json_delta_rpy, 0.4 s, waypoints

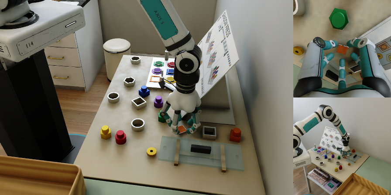R 630 101 810, 1 -4 -100, 95 30 0, 52, tips 0 -34 146, 32 -10 147, 20 28 147, -20 27 147, -32 -10 147. Base. Camera 834 -488 1418, -39 68 -62, 87 49 -1

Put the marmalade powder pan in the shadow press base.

{"arm": {"position": {"x": 0.7, "y": -0.4, "z": -13.9}, "thumb": {"thumb_x": 0.0, "thumb_y": 0.1, "thumb_z": 0.0}, "index": {"index_x": 0.1, "index_y": 0.1, "index_z": 0.1}, "middle": {"middle_x": 0.1, "middle_y": 0.2, "middle_z": -0.2}, "ring": {"ring_x": -0.5, "ring_y": 0.5, "ring_z": -0.3}, "little": {"little_x": 0.2, "little_y": 0.0, "little_z": 0.0}}, "base": {"forward": -0.2, "left": 0.2, "turn_left": 0.0}}
